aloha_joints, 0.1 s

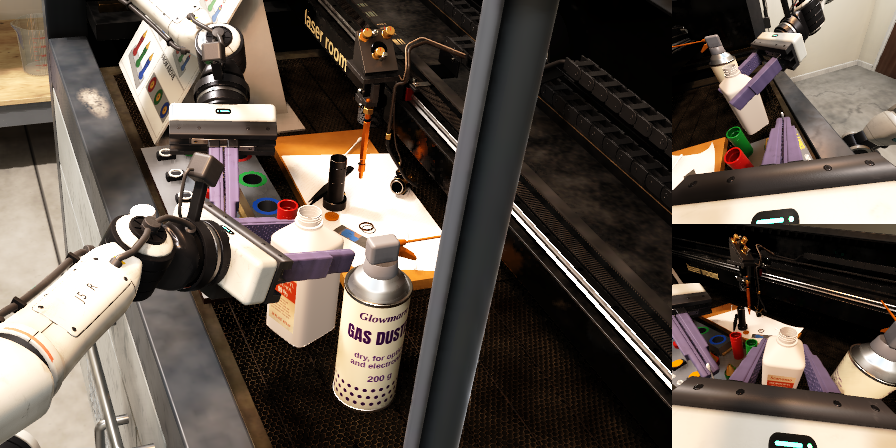R joints 81 33 -99 108 12 -31 -105, 569 63 106, 64 67 -37, 72 -69 0, 60. L joints 79 66 -98 104 -31 40 97, 459 120 74, 14 -88 -45, -99 -15 0, 1. Torso joints 284. Base. Camera 559 -793 726, 2 82 -57, 100 3 8
[1.373, 1.151, -1.707, 1.818, -0.549, 0.692, 1.685, 0.01, 1.412, 0.571, -1.733, 1.884, 0.207, -0.546, -1.827, 0.47, 0.284, 0.000, 0.000, 0.000]

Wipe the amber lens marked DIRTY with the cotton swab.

[1.372, 1.173, -1.714, 1.859, -0.564, 0.670, 1.694, 0.00, 1.411, 0.572, -1.732, 1.884, 0.204, -0.545, -1.826, 0.38, 0.284, 0.000, 0.000, 0.000]
